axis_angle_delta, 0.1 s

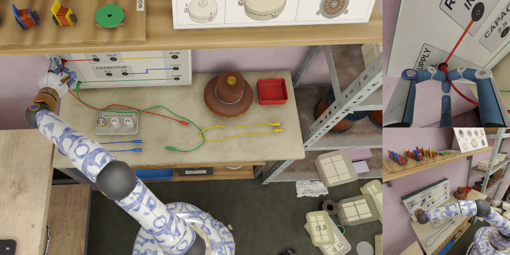R 696 354 206, 91 -9 -41, -41 3 -91, 5, tips 0 -9 131, 10 5 131, -10 5 131. Base. Camera 55 -16 1129, 36 -4 -93, -13 -99 -1

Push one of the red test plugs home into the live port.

position: 1.3 -0.3 -0.1; rotation: 0.08 -0.14 -0.99 0.1; gripper: 0.0; thumb: 0.0 0.1 0.0; index: -0.5 -0.2 -0.2; middle: 0.4 -0.2 -0.1
